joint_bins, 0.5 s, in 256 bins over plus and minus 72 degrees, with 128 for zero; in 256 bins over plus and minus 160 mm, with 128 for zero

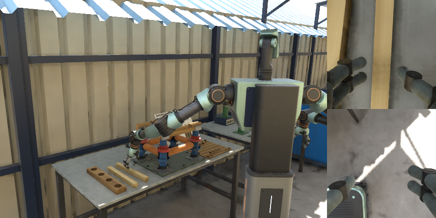R joints -14 56 122 46 -79 117, 420 -388 197, 29 0 -96, 0 -100 0, 73, tips 0 -46 145, 12 45 147, -12 45 147. L joints -1 55 51 58 -51 105, 367 735 56, 20 21 -96, 73 -69 0, 41, tips 0 29 145, 12 -29 147, -12 -28 146. Torso joints 751. Base. Camera -1334 490 827, 98 2 -22, 2 -100 1

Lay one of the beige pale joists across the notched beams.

128 128 128 128 128 128 148 128 128 128 128 128 128 128 128 128 140 120 110 123 134 116 46 128 122 128 128 133 128 128 133 128 128 128 128 128
